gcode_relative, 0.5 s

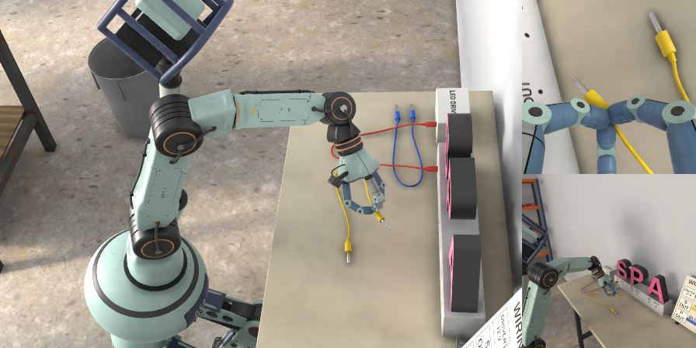R 512 123 929, 44 -40 -80, -60 53 -59, 1, tips 0 -8 130, 9 2 133, -8 2 133. Base. Camera 813 -894 2227, -33 60 -73, 93 35 -14

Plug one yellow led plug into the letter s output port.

G91 G1 X10.5 Y72.5 Z-6.3 A-1.9 B-2.8 C34.1 S0.0
M100 (index) -0.7 -1.0 -0.8
M100 (middle) 1.0 -0.5 -0.6
